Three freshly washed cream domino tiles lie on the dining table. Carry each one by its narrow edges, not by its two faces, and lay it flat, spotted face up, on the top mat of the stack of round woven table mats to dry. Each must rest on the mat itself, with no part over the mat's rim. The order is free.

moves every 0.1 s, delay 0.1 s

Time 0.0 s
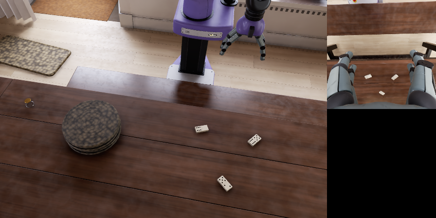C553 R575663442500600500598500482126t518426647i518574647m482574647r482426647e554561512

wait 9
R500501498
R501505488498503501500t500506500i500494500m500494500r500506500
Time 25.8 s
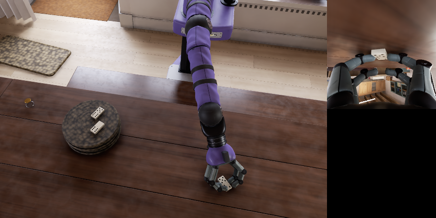C553 R555708328525566429594500534022t518481630i518519629m482515629r482484628e533647453

Rr500500501
hold
Rt500503499i500496499m500499499r500501500
Rm500498499r500502499
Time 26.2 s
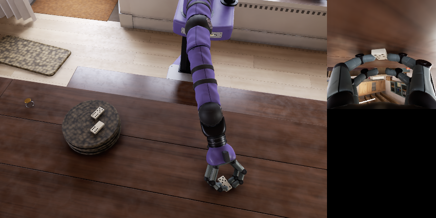C553 R555708328525566429594500534022t518481630i518519630m482515629r482485629e533647453

Rr500502500
Rr500500501
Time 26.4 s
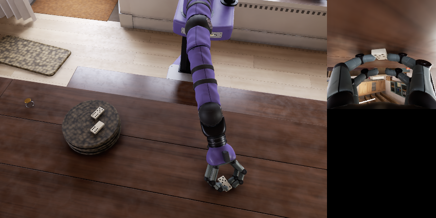C553 R555708328526566429594500534022t518481630i518519630m482515629r482485629e533647453

R498494500t500503500m500500501r500500501
R496486501
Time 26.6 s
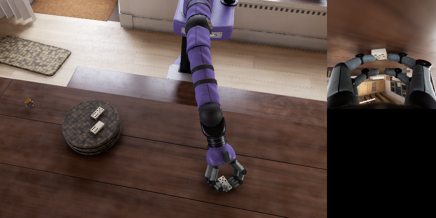C553 R555708328526566429594500534021t518481630i518519630m482514629r482486629e533647453

R486479505499503500500t500502500
R473478511500506500500
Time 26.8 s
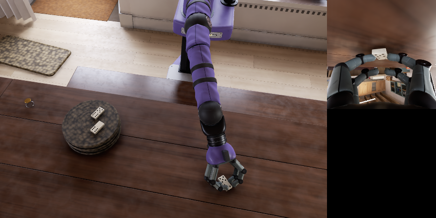C553 R555706328525566429594500534021t518482630i518519630m482514629r482486630e532644453

R462481517500508500500
R456487520500509500500
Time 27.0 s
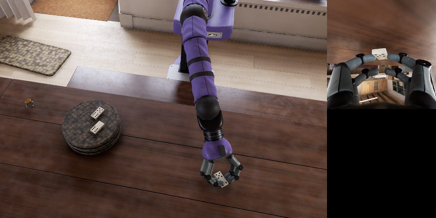C553 R549701331522566428596500530021t518482631i518519631m482514630r482486630e527635455

R455490522500510500500
R454491522500510500500
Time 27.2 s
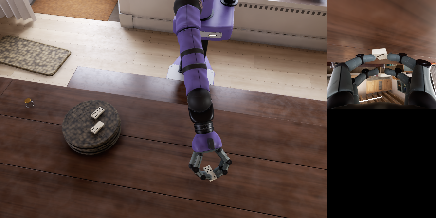C553 R539698335517565426597500523021t518482631i518519630m482514630r482486630e521626458

R452492521500510500500
R450491520501511500500
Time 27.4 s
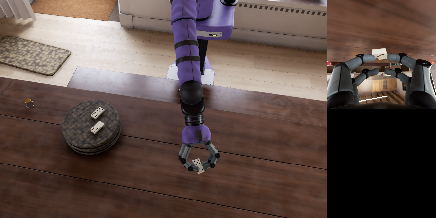C553 R529696340512565425599500515021t518482631i518519631m482514630r482486630e518618461

R451491520501511500500
R452491520500510500500
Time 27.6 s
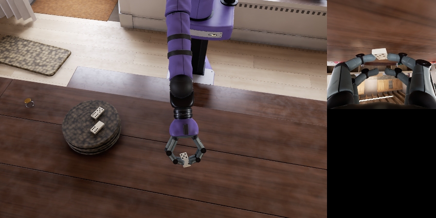C553 R518695344505565425600500507021t518482631i518519631m482514630r482486630e515613464

R452492521500510500500
R454491521500510500500
